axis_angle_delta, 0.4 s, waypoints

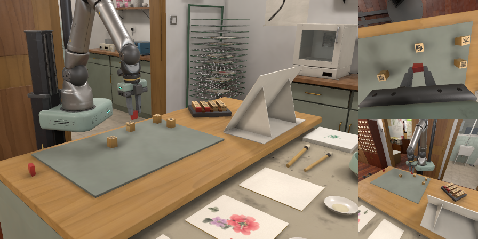R 395 -178 109, 3 5 -100, 55 83 6, 27. Base. Camera 835 -1341 468, -21 93 -30, 98 22 1

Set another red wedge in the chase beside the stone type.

position: 6.8 8.7 0.0; rotation: 0.10 -0.10 -0.99 8.6; gripper: 1.7
base: 0.0 0.0 0.0
